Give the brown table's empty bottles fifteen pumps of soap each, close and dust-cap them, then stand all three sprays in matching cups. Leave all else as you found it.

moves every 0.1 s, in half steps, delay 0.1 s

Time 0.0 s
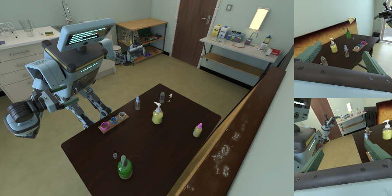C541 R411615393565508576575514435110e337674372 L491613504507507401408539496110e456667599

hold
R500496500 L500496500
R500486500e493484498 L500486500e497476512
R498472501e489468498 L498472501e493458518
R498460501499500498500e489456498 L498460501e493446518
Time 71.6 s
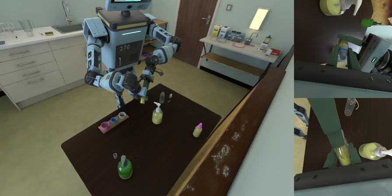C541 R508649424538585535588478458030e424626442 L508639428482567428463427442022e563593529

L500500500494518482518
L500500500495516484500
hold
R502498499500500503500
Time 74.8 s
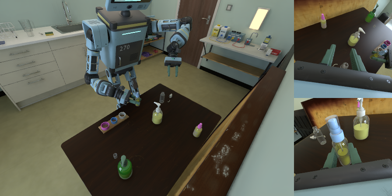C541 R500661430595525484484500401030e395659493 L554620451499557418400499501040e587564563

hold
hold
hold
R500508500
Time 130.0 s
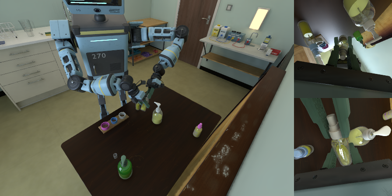C541 R511656414555583502568456442033e406623423 L513646422467553422547438437022e569570512

hold
L497502500486526463500e500498497
L499502498470550428500e499498496
L499502498465558414500e499500496
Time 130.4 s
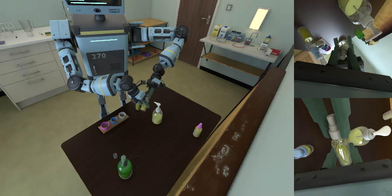C541 R511656413555584502568456442033e406623423 L513647422467553422518423439022e569570512

L499500498464558413500e499504498
L497504500463558415500e501508502
L499502498462560414500e501506502
L499504498464560413500e500504497
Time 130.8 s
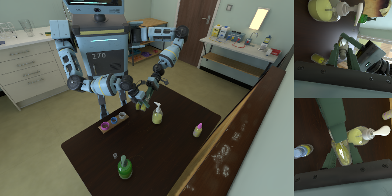C541 R511656413555584501568456442033e406623423 L513647421467554422443423471022e569571512

L499502498462558414500e502502499
L499500498462560414500e501504502
L497502500463560415500e502510506
L499500498462560414500e502510506
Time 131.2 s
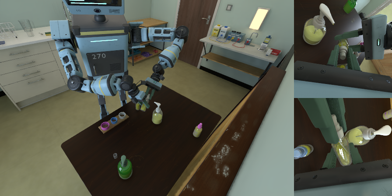C541 R511656413555584501568456442033e406623423 L513646421468553422406473520022e570571512

L498502501462560414500e501506502
L497504500463560415500e501510502
L498500497462560414500e502512506
L499500498463560415500e502510506
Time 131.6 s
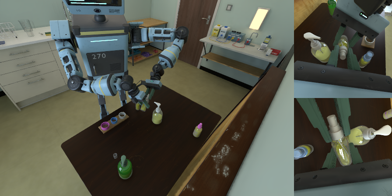C541 R511656413555584500568456442033e406623423 L513646421468553421429542557022e570572513

L498504501463560415500e501506502
L497504500463560415500e500502497
L498500497466558419510
L497502500479536451500
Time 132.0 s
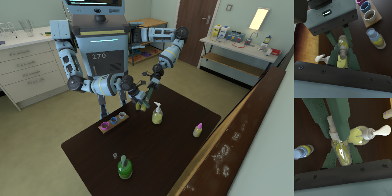C541 R512656414555584501568456441033e406623423 L512647421468553421497582557029e570571512

L499500498493514483500
hold
L502498499502496506500
L502500499516476535500
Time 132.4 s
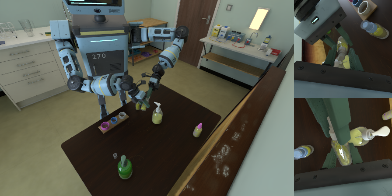C541 R512656414555583502568456442033e406623423 L512647421467552422504584554032e569571511

L500500500529454568500
L500498500534444581500e508542531
L500498500536444583500
L501500502536444583500
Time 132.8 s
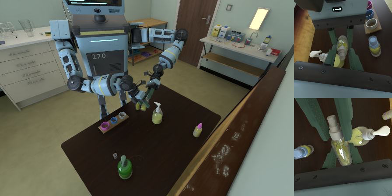C541 R512656413555583502568456442033e406623423 L512647421467553422441554561032e571578516

L500500500537442585500
L500500500536444583500
L500500500536444583500
L500500500536442583500
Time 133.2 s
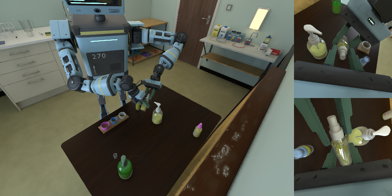C541 R511656413555583502568456441033e406623423 L512647421467553422406489532032e571584520

L500500500536442583500
L500500500536442583500
L500500500536444583500
L500500500537444585500
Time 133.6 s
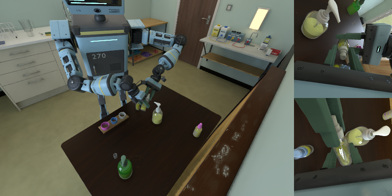C541 R511656413555583502568456441033e406623423 L512647421467554422430431482032e571589523

L500500500536444583500
L500500500536444583500
L500500500536442583500
L500500500536442583500
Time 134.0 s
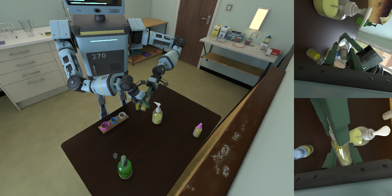C541 R511656413555583502568456441033e406623423 L512647421467554423497417444032e570594525

L498500501536442583500
L500500500536444583500
L500500500536444583500
L500500500536444583500
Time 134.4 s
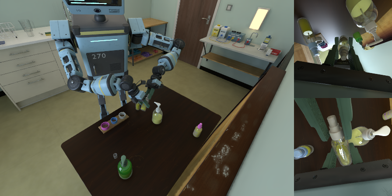C541 R511656413555583502568456441033e406623423 L512647421467554422567455440032e569598528

L498500501537444585500
L500500500537444585500
L499500498537442585500
L499500498537442585500
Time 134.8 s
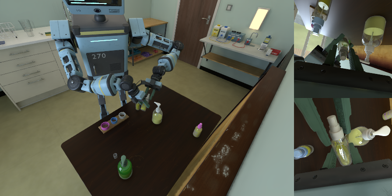C541 R511656413555583502568456441033e406623423 L512647421466553422594522474032e568603530

L500498500534446577500
L501500502520468547500
L500500500506488518500e500498500
hold
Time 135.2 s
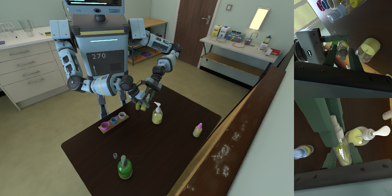C541 R511656413555583502568456441033e406623423 L512647421466553422582558504032e567606531

L500498500500500500483
hold
L500500500
hold
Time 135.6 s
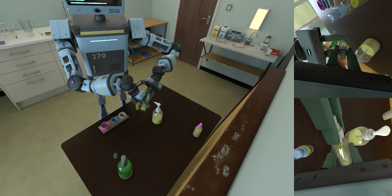C541 R511656413555583502568456441033e406623423 L512647421466553422581558504022e567605531

hold
hold
L500500500484524465490
L499500498469548426500
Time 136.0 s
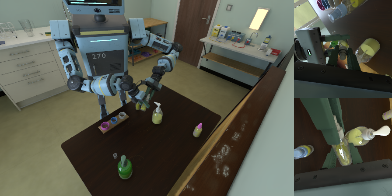C541 R511656413555583502568456442033e406623423 L512647421466553422587549496022e568605531

L499500498462558414500
L499500498463558415500
L500500500462558414500
L497500500460558415500
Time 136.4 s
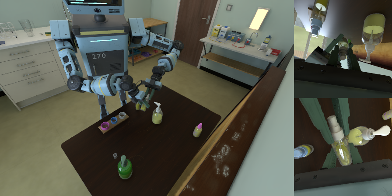C541 R511656413555583501568456442033e406623423 L513647421467553422585482451022e569600528

L497500500460558415500
L497498500462558417500
L497498500462558417500
L497498500462558417500
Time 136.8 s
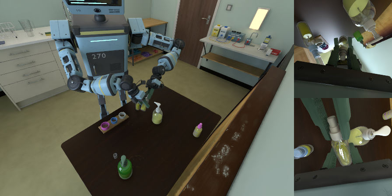C541 R511656413555584501568456442033e406623423 L513647421467554422529427438022e570596526

L497500500460560415500
L497500500460560415500e503476488
L497500500462560417500
L496500501462560417500
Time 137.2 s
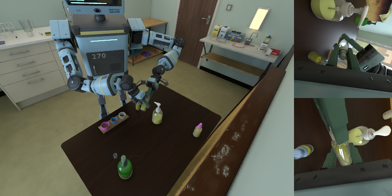C541 R511656413555584501568456442033e406623423 L513647421468553422453419464022e571591524

L496500501463560418500
L496500501463560418500
L496500501463560418500
L496502501465558421500
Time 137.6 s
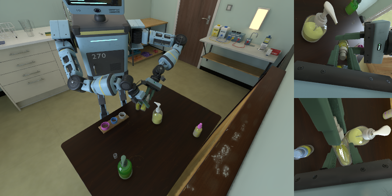C541 R511656413554584501568456441033e406623423 L513647420468553421408464513022e571586521

L496502501472546438500
L496502501481532460500
L498502501490518480500
hold
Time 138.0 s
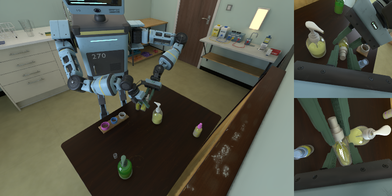C541 R511656413555584501568456441033e406623423 L512647420468552421408501538022e571584520

hold
hold
L496500501501502502510
hold
